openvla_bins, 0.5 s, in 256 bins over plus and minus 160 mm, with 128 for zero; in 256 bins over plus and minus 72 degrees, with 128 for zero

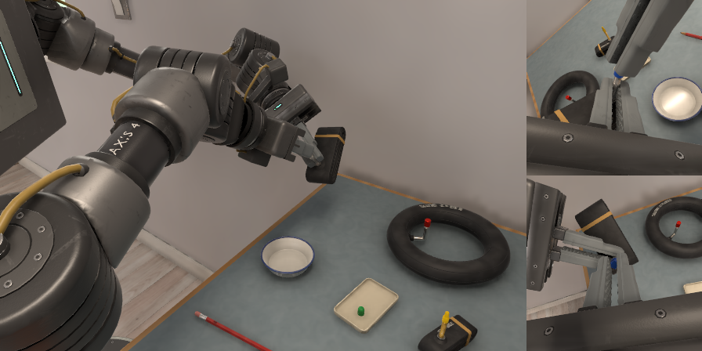R 62 -44 640, 66 19 73, 66 32 -68, 8. L 83 -32 673, 43 78 -45, -78 58 26, 7. Camera 506, -7 -85 -52

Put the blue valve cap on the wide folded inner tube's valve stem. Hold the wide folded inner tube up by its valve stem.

129 129 130 128 128 128 54 128 128 128 128 128 128 0
